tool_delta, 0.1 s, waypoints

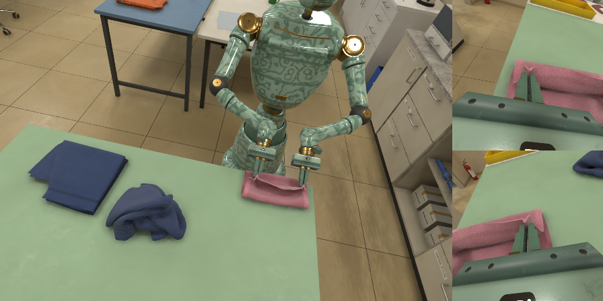R 255 894 690, -15 50 -85, -99 -2 17, 5. L 447 896 663, -13 50 -86, -99 2 16, 4. Base. Camera 1756, 10 74 67, 99 -14 0

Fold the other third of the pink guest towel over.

R485499500500509500502 L485501499500509500496 B500500500
